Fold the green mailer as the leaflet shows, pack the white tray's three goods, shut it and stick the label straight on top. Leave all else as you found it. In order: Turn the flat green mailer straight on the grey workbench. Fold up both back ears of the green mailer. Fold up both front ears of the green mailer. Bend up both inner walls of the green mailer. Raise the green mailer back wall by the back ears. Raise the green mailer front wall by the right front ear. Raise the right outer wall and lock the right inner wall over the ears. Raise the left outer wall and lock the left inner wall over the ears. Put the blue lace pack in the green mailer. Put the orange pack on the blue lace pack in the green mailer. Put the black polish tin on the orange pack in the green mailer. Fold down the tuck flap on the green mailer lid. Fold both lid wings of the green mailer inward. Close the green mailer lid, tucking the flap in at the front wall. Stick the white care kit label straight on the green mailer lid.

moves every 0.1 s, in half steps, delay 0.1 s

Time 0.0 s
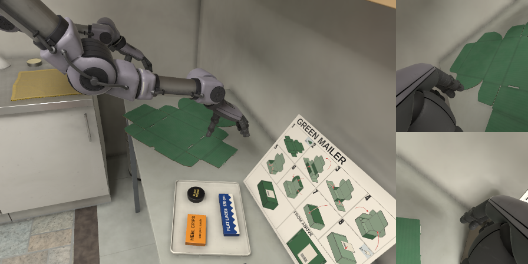C536 R531638443501600499596500529096t515488623i526605624m505606625r484606622l460602603e447562387 L440636537500600500405500470096t515512623i526395624m505394625r484394622l460398603e346569496

hold
B503503506
B511511520
B521521539
B529529554
B533533560
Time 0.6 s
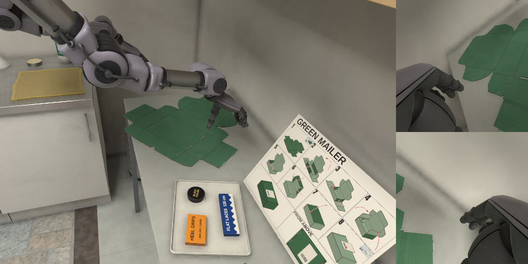C536 R532638467501600499592500539096t515488623i526605624m505606625r484606622l460602603e454562404 L432636552500600500408500460096t515512623i526395624m505394625r484394622l460398603e342569502

B532532558
B527527550
B518518534
hold
hold
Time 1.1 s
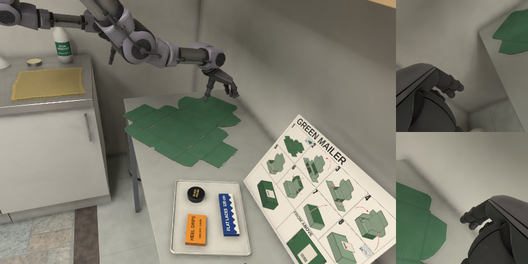C536 R528638505501600499585500552096t515488623i526605624m505606625r484606622l460602603e461562430 L417636574500600500415500447096t515512623i526395624m505394625r484394622l460398603e336569511

hold
hold
hold
hold
hold
Lm500502500
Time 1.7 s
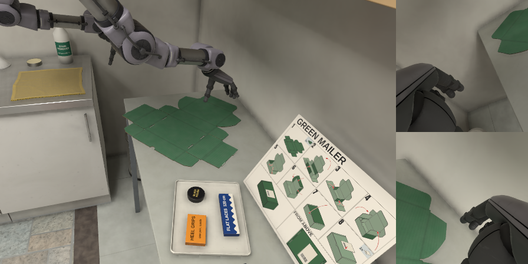C536 R528638504501600499586500552096t515488623i526605624m505606625r484606622l460602603e461562429 L418636573500600500415500447096t515512623i526395624m505394625r484394622l460398603e336569510

Lm500519499r501511501l500502501
Lm500544485r504542494l505524507
Lm500554462r505563467l511553495
Li500501500m500540457r503549448l512559467
Lm500516470r501520458l507536454
Lm500504488r500503480l501509467
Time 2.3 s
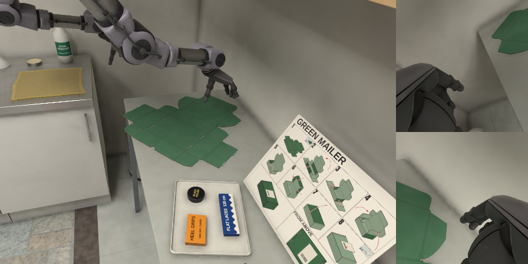C536 R528639504501600499586500552096t515488623i526605624m505606625r484606622l460602603e461562429 L418636573500600500415500447072t515512623i526396625m505455585r489460580l473461585e336569510

Li500499500m500501494r500501493l499498486
Lm500500496r500500495l500499494
Rm500498500 Lm500500497
Rm500481499r501490501l500498501
Rm500456485r504458494l505476507
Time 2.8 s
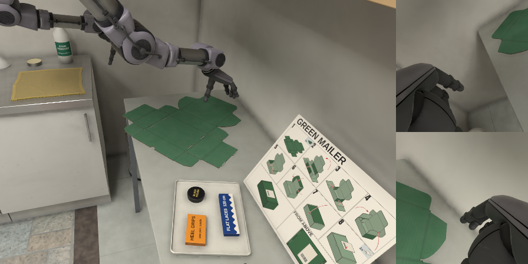C536 R528639504501600499586500552096t515488623i526605624m505604625r484606622l460602603e461562429 L418636573500600500415500447072t515512623i526395624m505456575r489460566l473462560e336569510

Ri500499500m500446462r505437467l511447495
Rm500460457r503451447l512441467
Rm500484470r501480458l507464454
Ri500501500m500496488r500497478l501491467
Rm500499494r500500492l499502486
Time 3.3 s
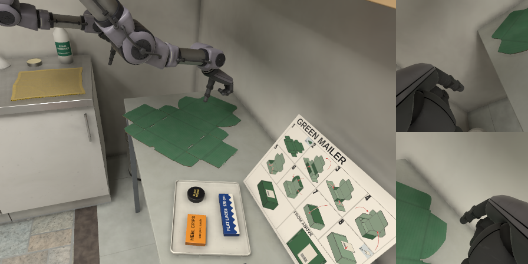C536 R528638504501600499586500552071t515488623i526604624m505544580r489540572l473536569e461562429 L418636573500600500415500447072t515512623i526395625m505457575r489460566l473462560e336569510

Rm500500496l500501494
R502500498m500500497
R509502495499498494500
R519504486497498488500
R528506476494496479500
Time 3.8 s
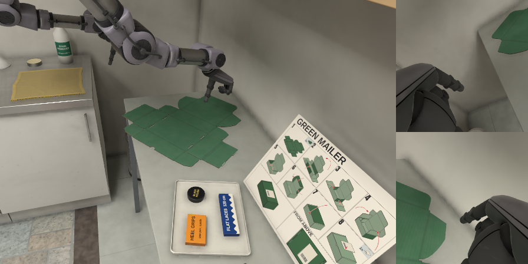C536 R530639503504600498585498553072t515488623i526605625m505544575r489540566l473538560e461562429 L418636573500600500415500447072t515512623i526395625m505457575r489460566l473462560e336569510

R539506465491492469500
R548504460489488461500
R555500453488482455500
R557496451485478448500
R551492448481472444500
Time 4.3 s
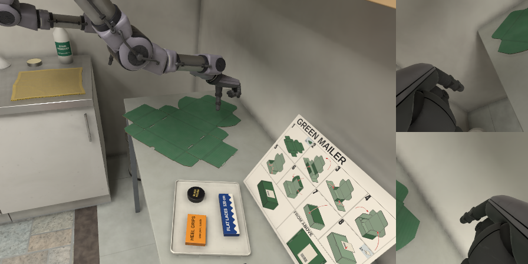C536 R543639493536593492575477563072t515488623i526605625m505544575r489540566l473538560e459566423 L418636573500600500415500447072t515512623i526395625m505457575r489460566l473462560e336569510

R543488452477464440500
R532486453475456440500
R517478471479450442500
R503456506493444449500
R485430551515440465500
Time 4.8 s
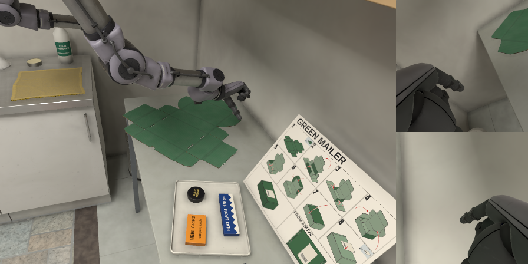C536 R553633483579561500528463588072t515488623i526605625m505544575r489540566l473538560e456571413 L418636573500600500415500447072t515512623i526395625m505457575r489460566l473462560e336569510

R467410581530436485500
R446414585526432500500
R431432570515430511500
R423454547502432520500
R420472523488436527500
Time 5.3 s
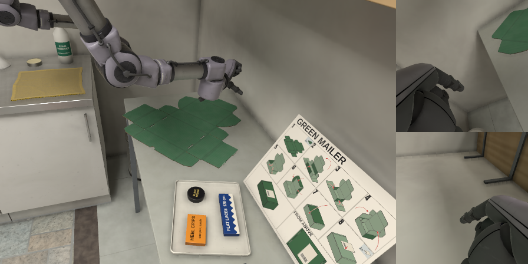C536 R540614503565551556475446580072t515488623i526605625m505544575r489540566l473538560e455571414 L418636573500600500415500447072t515512623i526395625m505457575r489460566l473462560e336569510

R424490499475444532500
R434502476465456535500
R445506459457466536500
R455508448451476534500
R465508441449484532500
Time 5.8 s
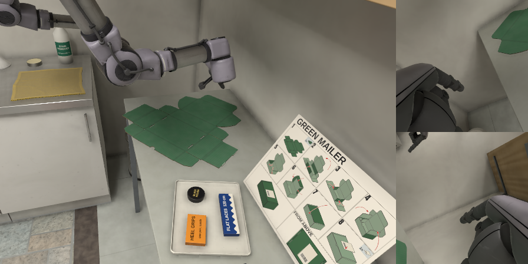C536 R521614499521581555457457579072t515488623i526605625m505544575r489540566l473538560e455570415 L418636573500600500415500447072t515512623i526395625m505457575r489460566l473462560e336569510

R475506440451492528500
R483500440456498524500
R487498447460502520500
R490496455467504515500
R493496465475504510500
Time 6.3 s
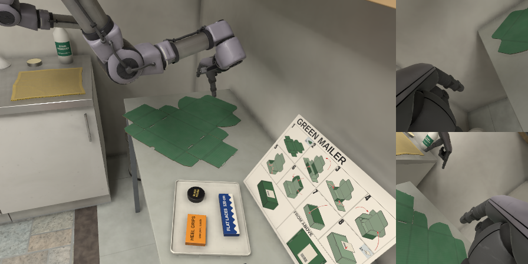C536 R514615482500598519461482590072t515488623i526605625m505544575r489540566l473538560e455570417 L418636573500600500415500447072t515512623i526395625m505457575r489460566l473462560e336569510

R496496478485504507500
R499498490492502503500
hold
R500500502
hold
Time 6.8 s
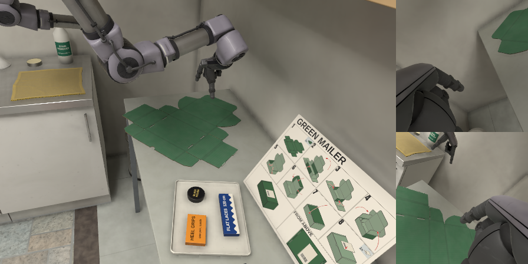C536 R513615477496599509463490592072t515488623i526605625m505544575r489540566l473538560e455570417 L418636573500600500415500447072t515512623i526395625m505457575r489460566l473462560e336569510

hold
L515496487500510500500
L539488465500524498500
L557482451500534496500
R500502500 L559482447498538496500
L559480447498540498500
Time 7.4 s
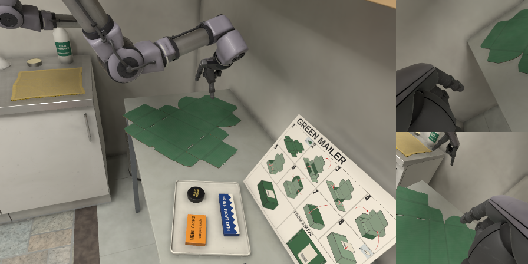C536 R513615478496599509463490592072t515488623i526605625m505544575r489540566l473538560e455570417 L426633566502600500407502463072t515512623i526395625m505457575r489460566l473462560e342571508

L557480447498538498500
L555480447498538496500
L553482447498538496500
R500502500 L553482447498538498500
L551482446498538498500
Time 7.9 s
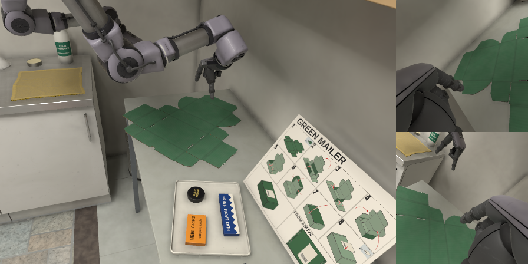C536 R513615478496599509463490592072t515488623i526605625m505544575r489540566l473538560e455570417 L441628551504600499400504498072t515512623i526395625m505457575r489460566l473462560e353575503

L549480446498538496500
R500502500 L549480446498538496500
L547480448498538498500
L545482448498538498500
L545482446498538496500
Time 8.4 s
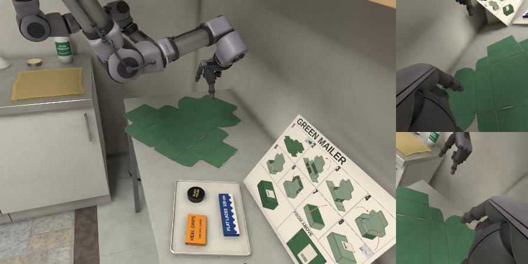C536 R513616478496599509463490592072t515488623i526605625m505544575r489540566l473538560e455570417 L454623537506600496406507532072t515512623i526395625m505457575r489460566l473462560e368577499

R500502500 L545482446498538496500
L543480450500538498500
L541480451500538498500
L539482451498538498500
L539482449498538498500
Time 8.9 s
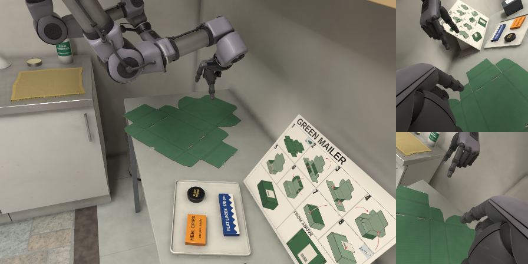C536 R513616478496599509463490592072t515488623i526605625m505544575r489540566l473538560e455570417 L466618522507600493425510565072t515512623i526395625m505457575r489460566l473462560e385576493

R500502500 L529486465498528498500
hold
L502498498
L498500500500500500500
hold
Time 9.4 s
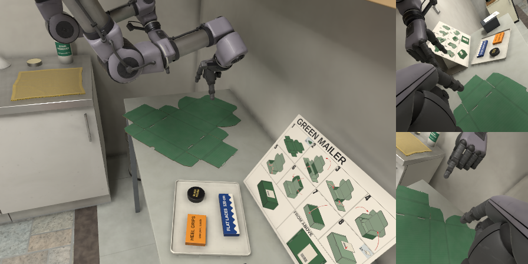C536 R513616478496599509463490592072t515488623i526605625m505544575r489540566l473538560e455570417 L470616517507599492434511574072t515512623i526395625m505457575r489460566l473462560e391575492

hold
R500502500 L500504500
R500510500e500512500 L500512500e500512500
R500522500e500524500 L500524500e500524500
R500534500e500538500 L498534500e500536500
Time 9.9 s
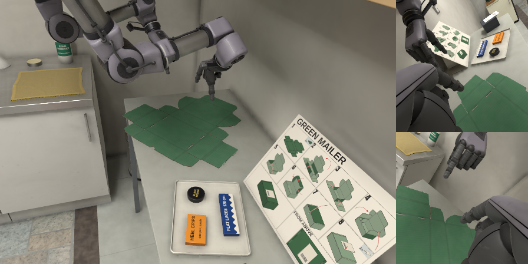C536 R513618478496599509463490592072t515488623i526605625m505544575r489540566l473538560e455572417 L470618517507599492434511574072t515512623i526395625m505457575r489460566l473462560e391578492

R500542500e500542500 L500542500e500542500
R500552500e500546498 L500552500e500546500
R500554500e500544498 L500554500e500544500
R500548500e500542498 L500548500e500542500
R500542500e500542500 L500542500e500542500
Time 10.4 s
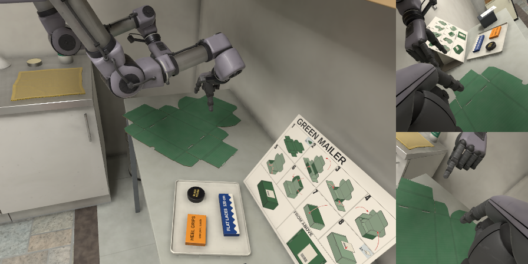C536 R513630478496599509463490592072t515488623i526605625m505544575r489540566l473538560e455583417 L470630517507599492434511574072t515512623i526395625m505457575r489460566l473462560e391589492

R500542500e500544500 L500542500e500544500
R500544500e500544500 L500544500e500544500
R500544500e500542500 L500544500e500542500
R500542500e500542500 L500542500e500542500
R500542500e500542500 L500540500e500542500
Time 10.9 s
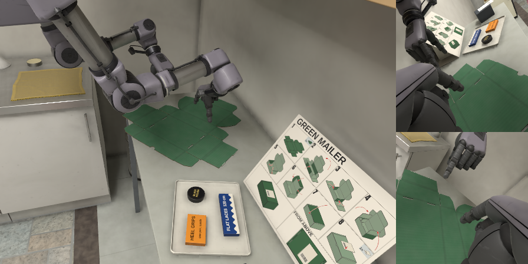C536 R513642478496599509463490592072t515488623i526605625m505544575r489540566l473538560e455594417 L470642517507599492434511574072t515512623i526395625m505457575r489460566l473462560e391600492

R500542500e500542500 L500542500e500542500
R500542500e500542500 L500542500e500542500
R500540500e500542500 L500542500e500542500
R500540500e500542500 L500540500e500542500
R500540500e500542500 L500540500e500542500
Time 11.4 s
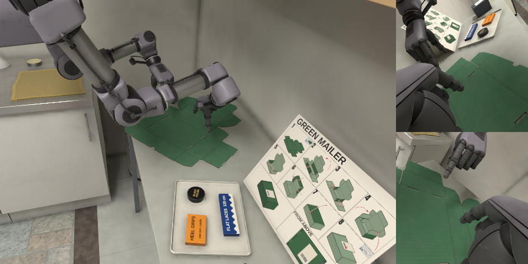C536 R513653478496599509463490592072t515488623i526605625m505544575r489540566l473538560e455605417 L470653517507599492434511574072t515512623i526395625m505457575r489460566l473462560e391611492

R500540500e500542500 L500540500e500542500
R500544500e500544500 L500544500e500544500
R500540500e500544500 L500538500e500544500
R500530500e500544500 L500530500e502544498
R500518500e500532500 L500520500e502530498
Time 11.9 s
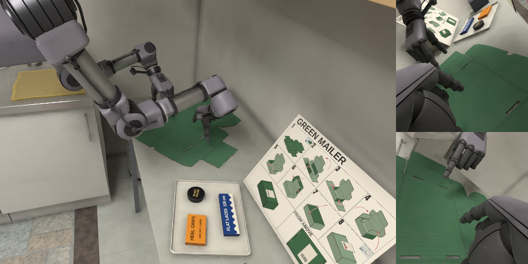C536 R513663477496599509463490592072t515488623i526605625m505544575r489540566l473538560e455617417 L470663517507599492434511574072t515512623i526395625m505457575r489460566l473462560e391622492

hold
hold
hold
hold
R496532500 L494532499
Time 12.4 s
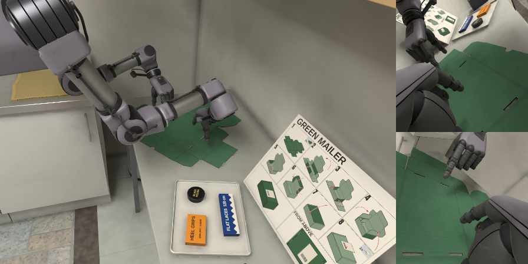C536 R513665478496599509463490592072t515488623i526605625m505544575r489540566l473538560e455618417 L470665517507599492434511574072t515512623i526395625m505457575r489460566l473462560e391624491

R492560499 L490558497
R490556497 L490554497
R496532498502500500500 L496532500
R502520500 L502520502
R500516500 L502516500
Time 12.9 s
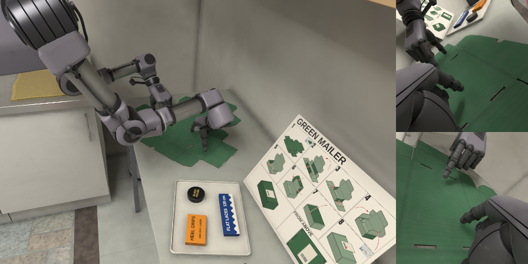C536 R512675477496599510463489592072t515488623i526605625m505544575r489540566l473538560e455618416 L468675517507599492434511574072t515512623i526395625m505457575r489460566l473462560e389624492

R498510500 L500510500
hold
hold
R479506484 L513506511
R463506470502500502500 L530504525t499498500
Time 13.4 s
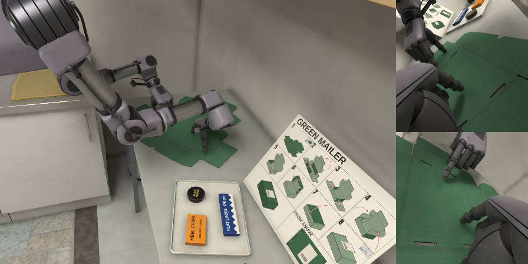C536 R512675477497600509463490592072t515487623i526605625m505544575r489540566l473538560e454619416 L469676517506600493433510574073t517513623i526395625m505457575r489460566l473462560e390624492

R451506465t501501500 L541504530t497498501
R449506465 L544504528t496497501
R447506469t503502501 L546504524t496496501
R448506473 L542504520
R465506483t504502501 L527504512t497495501
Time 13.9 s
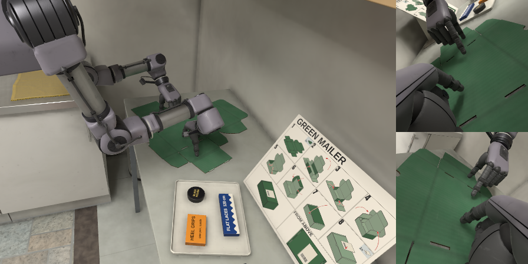C536 R501675470497599510463490592072t513487623i526605625m505544575r489540566l473538560e441624410 L480676524506600493433510574073t516514622i526395625m505457575r489460566l473462560e401619500

hold
Rt505502501
Lt497496502
Rt505502501
Rt503503501i500498501 Lt499492502i500502500
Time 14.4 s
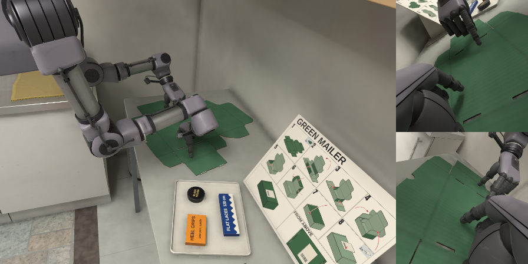C536 R498675469497599510463490592072t514488623i526605625m505544575r489540566l473538560e440624409 L482675526506600493433510574072t515513623i526395625m505457575r489460566l473462560e403618501

R500498498t502505501i500495501 L500498500t500490502i500505501
R506488501502500500500t501509502i499492501 L502492502500502498500t500488502i499508501
R510480503t501511501i499491500 L504486504t500487502i499509501
R514478505500498498500t500511501i499490500 L503484506500502498500i499510500
R524484506500496496500t500510496i499490496 L503482506i499510496
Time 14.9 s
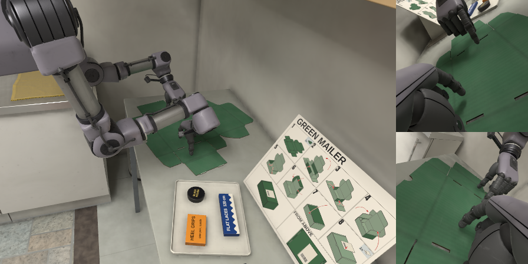C536 R500672469497599510462490592053t515500625i525593626m505544575r489540566l473538560e441624409 L483673526507599493434510575051t515498626i525407626m505457575r489460566l473462560e403618502

R532492507501496494500t500510491i499490491 L503484506502502500500t500507499i499510491
R542498506501496492500t500510487i499491487 L507490515504504498500t500513498i499509487
R544502506501494492500t500510487i500491488 L506498523506504497500i499509488
R545502508501492492500t500506498i500498500m500500499 L505502529509506495500t501498500i500502500
R545500508499492490500t500511498i499490497m500500497r500500498l500500498 L505502529509506495500t500480502i499508502m500500497r500500498l500500498
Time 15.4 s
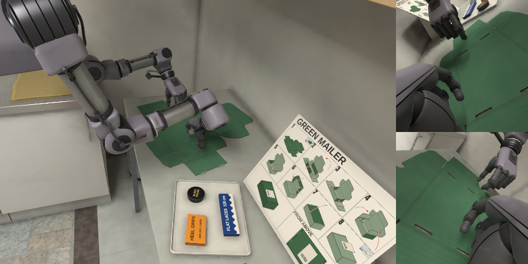C536 R510671471503599510457492590030t516516611i524577612m505544574r489540566l473538560e450621412 L484671531509600497437508577052t515506625i524422612m505457575r489460566l473462560e404617504

R545500508499494490500t500501498i500498498m500500499r500501500l500500499 L505502529511506495500t500499500i500502498m500500499r500499500l500500499
R545502508501494490500t500500496i500500496m500500501r500500501 L505502531510506497500t500502499i500500495r500500501
R547502508501492490500t500495500i500500498r500500501l500500501 L505502529508506497500t500502498i500498496m500500501r500500501l500500501
R549502509501492490500t500500499i500500499 L507500531509506495500t500494496i500500498m500500501
R547500510501494492500 L507500531509506495500t500491492i500501500
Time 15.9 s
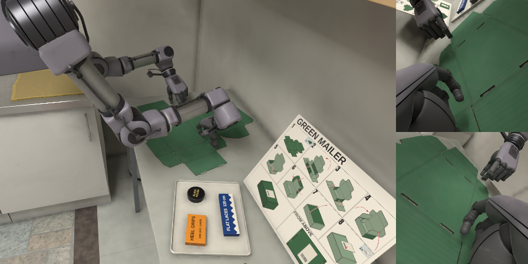C536 R523672473511599511450496587026t515517609i523573609m505544574r489540566l473538559e461617415 L486671539514599505442504581041t515497624i523425609m505457574r489460566l473462559e406615509

R545502508499494492500t500501499 L505502531508506497500t500490488i500501500
R547500508499494490500 L507502531510506497500t500490487
R543500508501494490500 L507502529511506495500t500491493i500502499
R528500505 L505502516t500489501i499511496m500500498r500500498l500500498
Lt500502500i500500501m500499500r500501500l500501500
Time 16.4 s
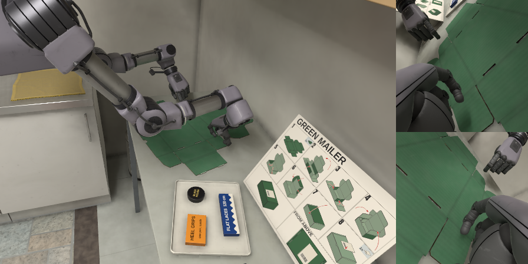C536 R534672475517598512446499584025t516518608i523574609m505544574r489540566l473538560e470611419 L488672546517598511446500584023t515481611i523429608m505457574r489460566l473462559e409612513

Lt500501497i500496501m500500501r500500501
Lm500500501r500500501l500500501
L500500500t500501500i500500499
Lt500499499i500500501
Lt500499500i499507503
Lt500499499i499510498
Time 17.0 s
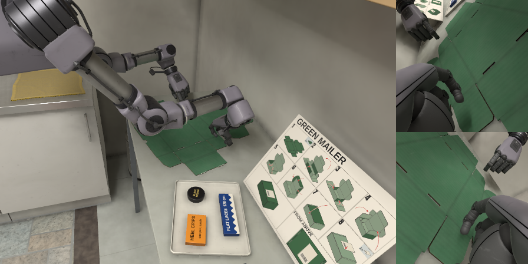C536 R534672475517598512446499584025t516518608i523574609m505544574r489540566l473538560e470611419 L488672547517598511446500584026t515482609i523427610m505456574r489460566l473462560e409612513

Li499512495
Li499512494
Li499511493
Li499510492
Li499509492
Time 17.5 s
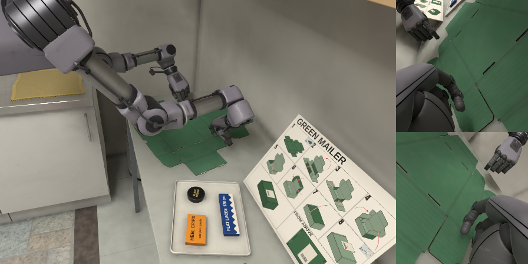C536 R534672475517598512446499584025t516518608i523574609m505544574r489540566l473538560e470611419 L488672547517598511446500584015t515482608i522446602m505456574r489460566l473462560e409612513

Li499508491
Li499508491
Li500507491
Li500506490
Li500505490
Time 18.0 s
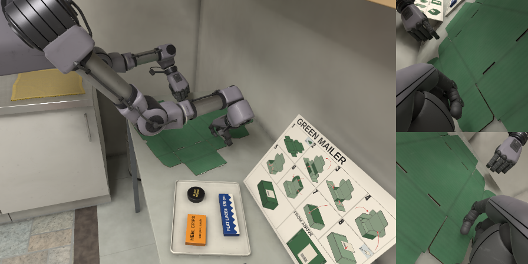C536 R534672475517598512446499584025t516518608i523574609m505544574r489540566l473538560e470611419 L488672547517598511446500584009t515482608i521459588m505456574r489460566l473462560e409612513

Li500504490
Ri499493503 Li500503490
Ri499489497 Li500502491
Ri499488495 Li500500493
Ri499488494 Li500499495
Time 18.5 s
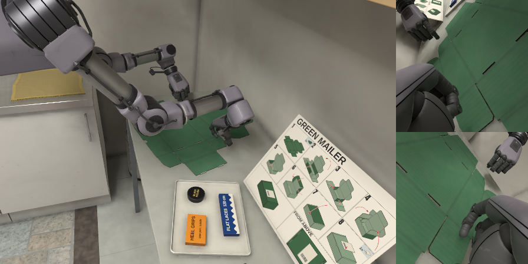C536 R534672475517598512446499584020t516518608i522564607m505544574r489540566l473538560e470611419 L488672547517598511446500584007t515482608i521464570m505456574r489460566l473462560e409612513

Ri499489493 Li500498496
Ri499490492 Li500497497
Ri499491492 Li500497497
Ri500492491 Li500497497
Ri500492491 Li500498498
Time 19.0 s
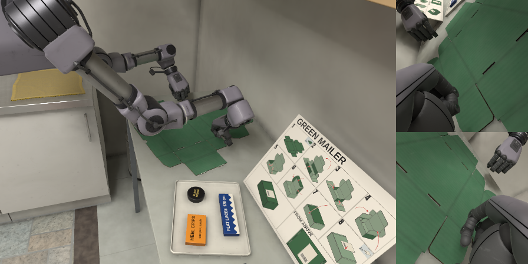C536 R534672475517598512446499584013t516518608i521549596m505544574r489540566l473538560e470611419 L488672547517598511446500584008t515482608i521460565m505456574r489460566l473462560e409612513

Ri500493491
Ri500494490
Ri500495490
Ri500496490
R498516502i500497490 L500516500
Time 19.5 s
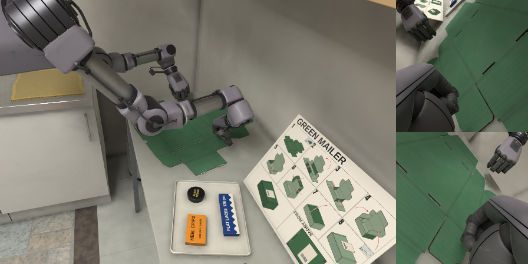C536 R534672475517598512446499584008t516518608i521538580m505544574r489540566l473538560e470611419 L488672547517598511446500584009t515482608i522459564m505456574r489460566l473462560e409612513

R496546504i500498491 L504546496
R496556504i500500493 L505556494
R498540502i500502495 L502540496
R500520502i500503496 L502520500
Ri500503497
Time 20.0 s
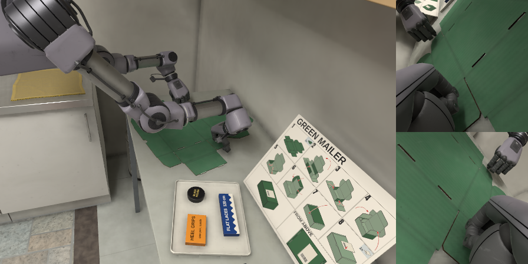C536 R534681476517598512446499584007t516519607i521538568m505544574r489540566l473538560e472609420 L489681546517598511446500584009t516481607i522459564m505456574r489460566l473462560e411610514

R496508500i500503497 L496508498500502500500
Ri500503498
hold
R494508503 L501506492
R487506513 L507506485
